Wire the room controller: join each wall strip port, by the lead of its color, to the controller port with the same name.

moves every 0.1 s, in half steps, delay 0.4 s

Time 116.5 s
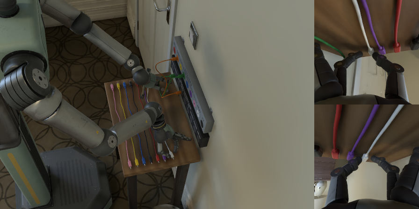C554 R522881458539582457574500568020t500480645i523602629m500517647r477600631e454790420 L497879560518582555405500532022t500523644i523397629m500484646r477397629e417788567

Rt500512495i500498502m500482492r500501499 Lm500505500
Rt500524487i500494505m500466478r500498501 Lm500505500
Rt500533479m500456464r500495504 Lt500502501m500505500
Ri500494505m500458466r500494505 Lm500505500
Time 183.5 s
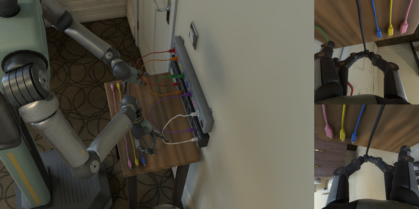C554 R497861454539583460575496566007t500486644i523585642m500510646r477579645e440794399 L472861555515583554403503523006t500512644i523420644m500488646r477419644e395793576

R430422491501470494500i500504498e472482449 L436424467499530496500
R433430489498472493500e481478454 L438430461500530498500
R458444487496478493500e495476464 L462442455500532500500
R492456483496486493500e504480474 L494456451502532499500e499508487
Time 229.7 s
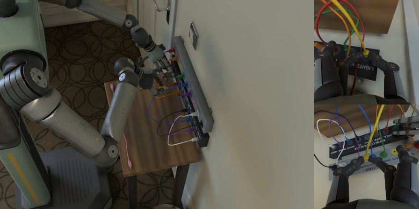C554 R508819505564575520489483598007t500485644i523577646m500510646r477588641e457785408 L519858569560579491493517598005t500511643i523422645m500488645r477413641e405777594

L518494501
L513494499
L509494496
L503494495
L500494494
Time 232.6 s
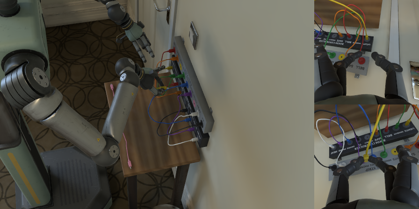C554 R508820505563575520489483598007t500485644i523577646m500510646r477588641e457785408 L492824572562578492492516598022t500521645i523400631m500481647r477400631e381756615

R498498500 L491496518505468495500r500496496
R500496515500496502500 L493496521506468493500
R504492532500490502500 L492498523506468493500
R509490554499482504500 L492500525505468495500
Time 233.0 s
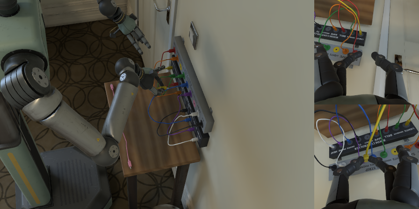C554 R508820505563575520489483598007t500485644i523577646m500510646r477588641e457785408 L486817578565576504478514596022t500521645i523400631m500481647r477401632e375750618

R515488572499474506500 L494500525505468495500
R516490583499470510500 L496500526506468493500
R520492584499472510500 L496500524506468493500
R520504569499478506500 L497498522505472495500
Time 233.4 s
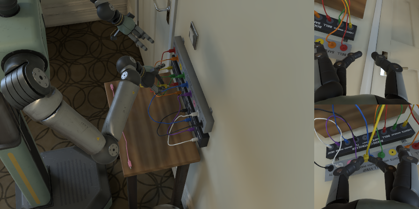C554 R509819509562576522486483598007t500485644i523577646m500510646r477588641e457786411 L485817584565573523455512589022t500521645i523400631m500481647r477400632e375753617

R521516555499486504500t500517493m500476487 L496498517503474495500
R523532541t500520491m500471483 L497498514503480495500
R521538532502498500500t500523488m500467479 L498498508503486497500
R515532520t500526486m500463475 L497496505500492498500
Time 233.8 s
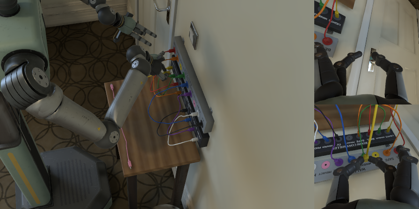C554 R513818527551580532468483593007t500485644i523577646m500510646r477588641e456787428 L484817590560569541436512576022t500521645i523400631m500481647r477400632e376758615

R510520511t500529484m500460471
R503508503t500528484m500461472
Rt500522488i500498501m500467479r500499501 L499498498
Rt500516492i500496501m500475486r500498501
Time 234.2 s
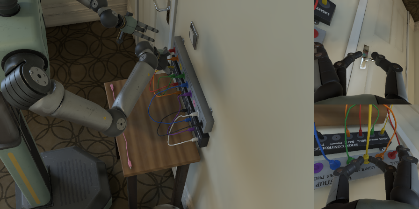C554 R518824537547581535462483591007t500486644i523577646m500510645r477588641e462782435 L483817594555566551425512565022t500521645i523400631m500481647r477400632e378761613

Rt500514494i500498501m500478489r500499500
Ri500501500
Rr500498501
Ri500502499r500496502
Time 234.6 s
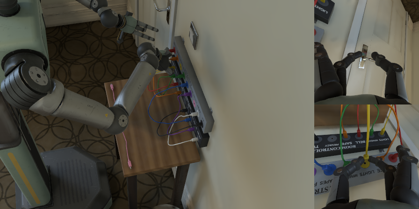C554 R519827539547581535462482591006t500486644i523577646m500510645r477588641e463781436 L483817595555566551424513564022t500521645i523400631m500481647r477400632e378761613

R497496495
hold
R499498496r500497501
hold
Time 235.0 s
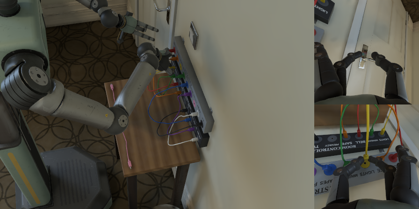C554 R520827539547581535462482591007t500485644i523576646m500510646r477586641e463781436 L483817595555566551424513564022t500521645i523400631m500481647r477400632e378761613

Rr500497501
hold
R504498499
R514500503500502498500
R519500505500504498500
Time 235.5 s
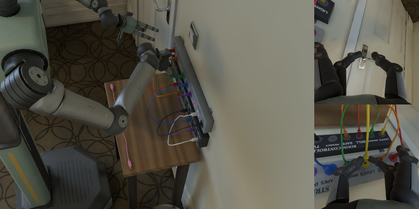C554 R520827539547581535462482591007t500485645i523577646m500510646r477581644e463781436 L483817595555566551424513564022t500521645i523400631m500481647r477400632e378761613

R517500504
R516498502
R516496502
R516498500
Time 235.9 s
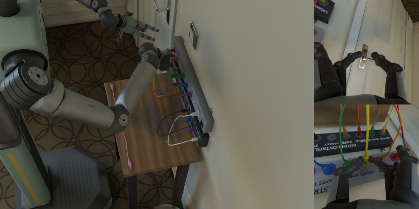C554 R522827540549580535463483591007t500485645i523577646m500510646r477579645e464780436 L483817595555566551424513564022t500521645i523400631m500481647r477400632e378761613

R518498501t500518491i500501500m500474485r500499501
R522500502t500522489m500469481
R526500503t500524487m500465477
R522498502t500527485m500461473r500499500
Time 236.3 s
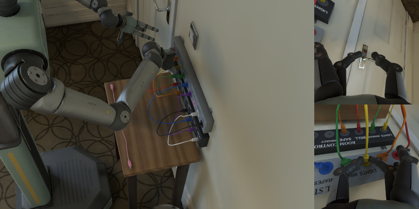C554 R525827541549580535463483591007t500485644i523577646m500510646r477579645e465778438 L483817595555566551424513564022t500521645i523400631m500481647r477400632e378761613

R522496502t500529482m500458469
Rt500530481m500457467
Rt500530482
R520496501
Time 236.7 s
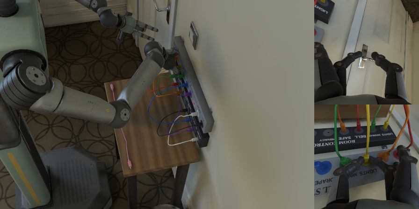C554 R527828541548581535463483591006t500487644i523578645m500510645r477578645e466777440 L483817594555566551424513564022t500521645i523400631m500481647r477400632e378761613

R518496501
R513496499
R507496498
R503496497
R499496496
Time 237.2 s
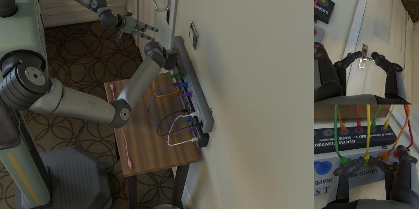C554 R527828541548581535463483591006t500487643i523578645m500511645r477577645e466777440 L483817594555566551424513564022t500521645i523400631m500481647r477400632e378761613

R495496495
R493496494t500516493m500475487
Rt500501500m500499500
Rt500500499m500501500
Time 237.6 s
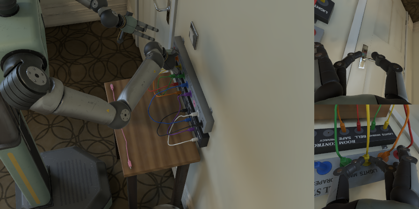C554 R527828541548580535463483591006t500487643i523578645m500511645r477577645e466777439 L483818595555566551424513564022t500521645i523400631m500481647r477400632e378761613

Rt500500499
Rt500500499m500499499
Rt500499500m500499499
Rt500496500m500502499
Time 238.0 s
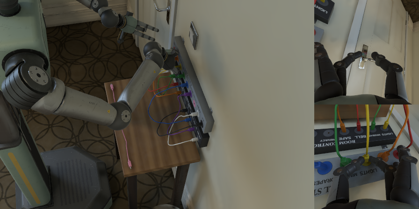C554 R526827541549580535464483592008t500486644i523578645m500511646r477577645e465778439 L483818595555566551424513564022t500521645i523400631m500481647r477400632e378761613

R497498497t500496500
Rm500502499
Ri500507496m500503500r500507497
R495490495t500499501i500514492m500503501r500514492 L492498490502498500500m500499500
R486478488500500498500t500498501i500514492m500503501r500514492 L484500475500498502500
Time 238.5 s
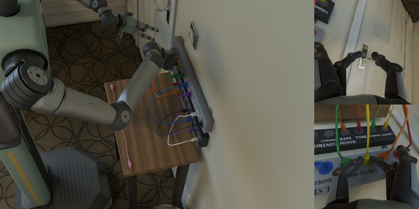C554 R526827541549580535464483592012t500484644i523578645m500514646r477577645e465778438 L483817595555566551424513564022t500521645i523400631m500481647r477400632e378761613

R476462481503500497500i500513491r500513491 L471504453499498504500
R469450476503500495500i500512491r500511492 L455508433499498504500
R460448461501504494500r500509494 L445508418497498505500
R451458440501512494500i500506495 L440510411494498507500
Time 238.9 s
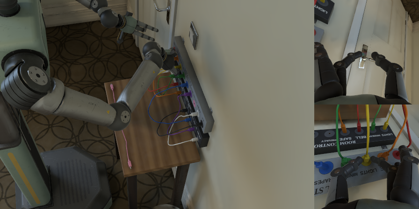C554 R525827540549580535464483592018t500481644i523584642m500517646r477583642e465778438 L483818594554566552424513564022t500521645i523400631m500481647r477400632e378761613

R445478424501518494500i500503497r500504497 L439512408494498509500
R446498414501522496500 L441510409494498509500e495550462
R449510409501526496500 L439514408489500510500e491548461
R449512407499526498500 L438516410487502509500e489542462
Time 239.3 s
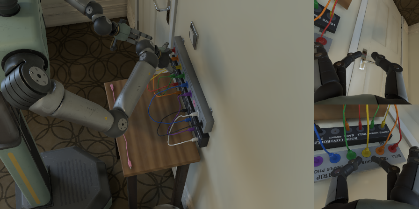C554 R519817535552578535464483592021t500480644i523599632m500519646r477599632e462782432 L474819581552569551423511563023t500521645i523400631m500480647r477400632e378766610

R449512407498526500500 L445528418487498509500e493538463
R447512406500526502500 L454546430485492509500
R449512407500526502500 L464568447485484509500
R451512407498526501500 L480584472490476508500
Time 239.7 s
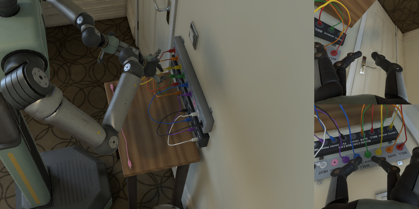C554 R508816517560575527478482596021t500480644i523602629m500519646r477602629e456788417 L461822561547575547422510561023t500521645i523400631m500480647r477400632e376776602

R451514407497524503500e461502441 L493594488494470507500
R451514409499524504500e455502441 L498594493499466506500
R449512409500526506500e458496438 L499592496502466507500
R449510409499526506500e459490436 L499586498504468507500
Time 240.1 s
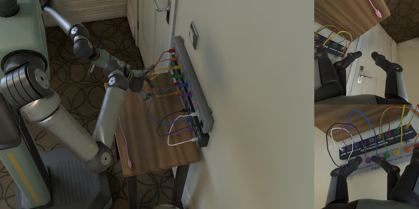C554 R496818496564576515497483598021t500480644i523602629m500519646r477602629e449789402 L450833546539582541418511556023t500521645i523400631m500480647r477400632e376783595

R451516409499524506500 L499578498507474506500
R450524411498526508500 L499574498509484506500
R458540423498528510500 L500560500507492506500
R469558445499532510500 L500540502505496503500
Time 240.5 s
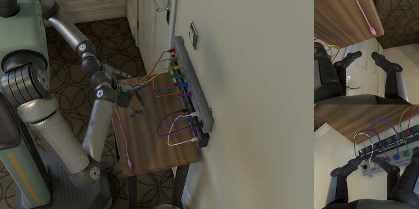C554 R486821476563578503516483597021t500480644i523602629m500519646r477602629e441789388 L449854545524585548406507533023t500521645i523400631m500480647r477400632e381790586

R481572468499532510500 L500522502
R489584487499532510500
R494590499498532508500
R497588503495532505500
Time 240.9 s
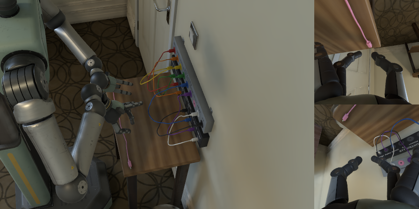C554 R476826459558581492533485593021t500480644i523602629m500519646r477602629e433785375 L449868544513583555402502520023t500521645i523400631m500480647r477400632e387794578

R497584503493532504500
R498580501491532504500
R500576502491524504500
R498572501491514502500
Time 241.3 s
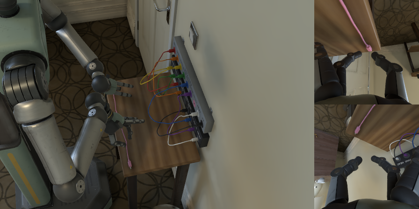C554 R473845452548585477559489580021t500480644i523602629m500519646r477602629e431788378 L449873544511582556402500519023t500521645i523400631m500480647r477400632e389794577

R498558501492506500500
R500538502494504500500
R498520500
R498506500500500500500
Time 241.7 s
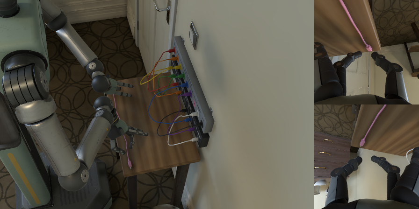C554 R472862452539584462574495567021t500480644i523602629m500519646r477602629e432793390 L449873544511582556402500519023t500521645i523400631m500480647r477400632e389794577

hold
hold
hold
hold
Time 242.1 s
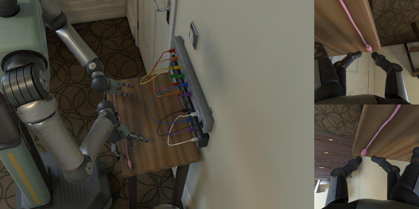C554 R472873452536582455578500563021t500480644i523602629m500519646r477602629e434795396 L449873545511582556402500519023t500521645i523400631m500480647r477400632e389794577

L498500500
R498500501
L498500501
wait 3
R504508491 L498506508
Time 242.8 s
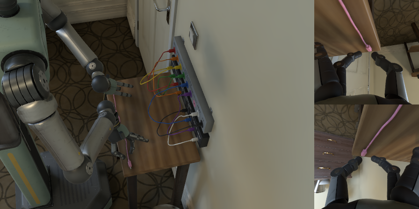C554 R472873452536582456578500563021t500480644i523602629m500519646r477602629e435795396 L449873545511582556402500519023t500521645i523400631m500480647r477400632e389794577

R509516482 L500514516
R512520478 L501518521
R509520480 L501518519
R506516485 L500516516
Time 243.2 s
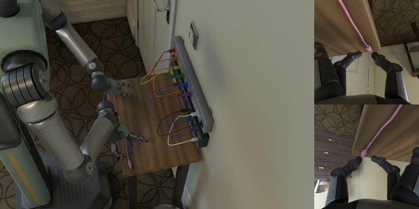C554 R472874452536582456578500563021t500480644i523602629m500519646r477602629e435795396 L449873545511582556402500519023t500521645i523400631m500480647r477400632e389794577

R502512492 L498514510
R501512496 L497512505
R499512498 L498512501
hold
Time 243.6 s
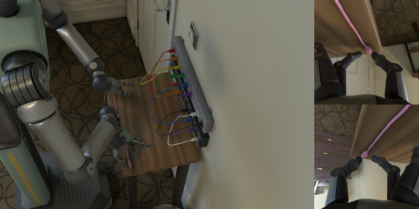C554 R475878448536582456578500563021t500480644i523602629m500519646r477602629e436794395 L450877549511582556402500519023t500521645i523400631m500480647r477400632e389793579

hold
Rt500499501
R498500500t500502501m500498501 L498500501t500496500i500498498m500504500r500497497
Rt500504500m500496500 Lt500495500m500505500
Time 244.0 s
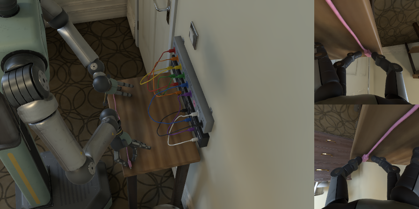C554 R475881447536582456578500563021t500480644i523602629m500519646r477602629e437793395 L450880550511582556402500519023t500521645i523400631m500480647r477400632e390793579

Rt500505500 Lt500495500m500505500
Rt500505500m500495500 Lt500495500m500505500
Rt500505500m500495500 Lt500495500m500505500
Rt500505500 Lt500499499m500502499
Rt500506498i500500501m500492497 Lt500487494i500499499m500520490r500498498
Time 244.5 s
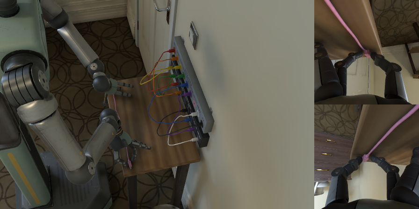C554 R475881447536582455578500563019t500480645i523602629m500517647r477602629e437794395 L449880550511582556402500519018t500519645i523400632m500483647r477401632e390793579

Rt500519491i500497503m500473486r500497502 Lt500475487i500502501m500536477r500501501
Rt500529482i500494505m500459471r500494505 Lt500474485i500505504m500537476r500504503
Rt500533479i500494505m500457467r500494505 Lt500480490i500507506m500527485r500507505
Rt500532480i500494505r500494505 L498498500t500484493i500506505m500522489r500507505
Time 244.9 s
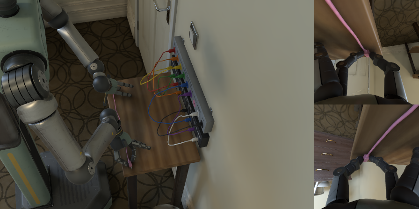C554 R475881447536582455578500563012t500484646i523602629m500513647r477602629e437794395 L449880550511582556402500519012t500516645i523400632m500486647r477401633e390793579

Rt500527485i500494505m500463475r500494505 Lt500482491m500527485r500507504
Rt500521490i500493505m500469482r500493505 Lt500478488m500532481r500507504
Rt500522489m500468481r500493505 Lt500475486m500536477r500506504
R499500498t500525486i500493505m500464476 Lt500472484i500503502m500539473r500507504
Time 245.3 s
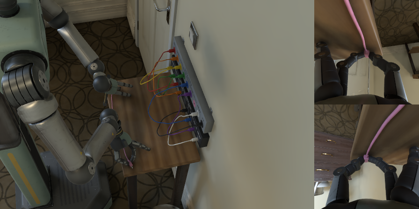C554 R475881447536582456578500563006t500487644i523597633m500510645r477597634e437794395 L450880550512582556402501519007t500513644i523406637m500489645r477407637e390793579

R497490497t500530482i500493504m500459470r500497502 L496490499t500470481m500542468r500505503
R496472499t500531481m500457468r500499500 L494474499r500502501
R494452500500496500500t500529483i500493504m500460471 L493454496498504500500r500501500
R490434499502490500500t500524488i500493504m500466479r500498501 L493436494497512497500t500475486i500499500m500537476r500502500
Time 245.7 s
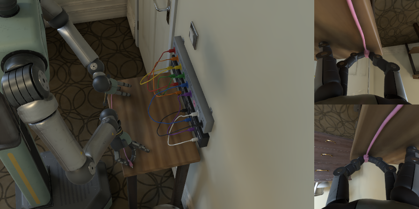C554 R475881447536582456578499563007t500486644i523594636m500510645r477589640e437793395 L450880550512582556402501519006t500513644i523409638m500489645r477414642e390793579

R488418499506482500500t500519492i500493504m500473486r500493504 L491422494497518497500t500480490i500501500m500531483r500504502
R489408501509474498500t500516493i500493504m500477488 L492410492495524497500t500484493m500526487r500505502
R491400504509470498500t500520490i500495502m500472484r500496502 L494402490493530494500t500480490i500502501m500530483
R494396507509470496500t500523488i500498501m500468480 L497398489494530492500t500477488i500504502m500535479r500502500
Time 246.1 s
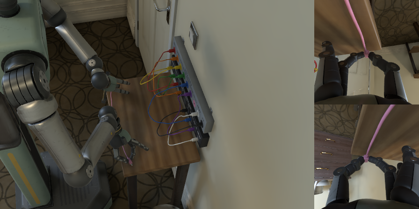C554 R475873447537582457576499565006t500486644i523586641m500510645r477587641e435793392 L449873550514583555402502522006t500513643i523413642m500489645r477419644e388792581

R495396511508470494500t500526485i500499500m500464476 L501396488496528493500t500474485m500538474
R497396514504470493500t500529483m500460472e488486472 L503396486500528492500t500471482m500542470r500499499
R505400514500472492500t500531481m500457468r500499500 L513402483504528493500t500470481i500502501m500543468
R517416513498478491500 L525416475506528493500i500502501r500499500
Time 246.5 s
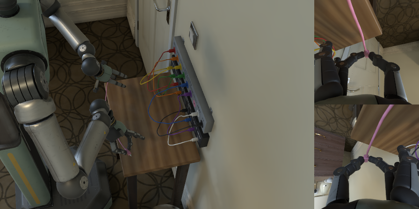C554 R473853448545584471562494578007t500486644i523578645m500511645r477581644e433788380 L448853548527584547409507541007t500513644i523415642m500489645r477424646e381787590

R532436510499482489500r500499500 L538436471506530493500r500499500
R546460506497488489500t500529483m500459471r500497501 L551462470508532492500t500475486i500502501m500538475r500501501
R555478502497494489500t500524487i500497501m500466478r500496502 L558480467508532494500t500480490i500504502m500531482r500505502
R562486501497494489500t500518491i500495502m500473485r500494502 L564488467505532495500t500486494m500523489
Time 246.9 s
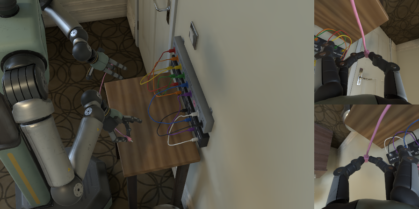C554 R473831451555582484543489590006t500487644i523578645m500510645r477580644e430784373 L450831544541582540420511559006t500513643i523418644m500489645r477424645e377783596

R562488499497494489500t500514494i500497501m500479490r500496502 L564490467505532495500t500487494i500502501m500521490r500501501
R558490498496494491500i500499500r500499500 L560490468503532495500r500498499
R554490499498494491500i500502499r500502499 L557492471501534496500i500499499r500497499
R554488499500492492500 L556492473499534496500
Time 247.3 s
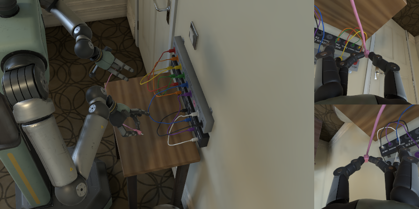C554 R484823453562577487535488593006t500487644i523576646m500511645r477577646e434783373 L462823537553578533437511577006t500513644i523421645m500489645r477425646e384784594

R554488499501490494500 L554492473497534495500t500484493m500524488r500498499
R554490499501490494500 L554492475497534497500i500501500
R548492498503490497500i500502499r500501500 L554494474496534499500t500481491i500501500m500528485e532476510
R544490497505490497500 L552498476494532500500m500527485e534472513
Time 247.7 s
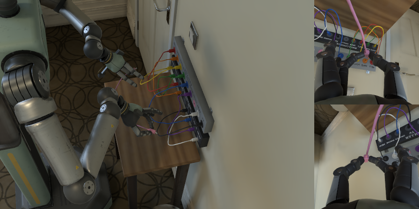C554 R498820453568573489529487595007t500486644i523575646m500511646r477575646e440779373 L476821530563575520459510590007t500514644i523422646m500489646r477424646e393783593

R538492497505490497500 L549506479496528501500m500528485e533476508
R533494500502492499500 L550518482496522501500t500478488m500532480
R524498502502494499500 L551532484497514503500t500481491m500528485
R514502502 L548544490497506505500t500478489m500532481
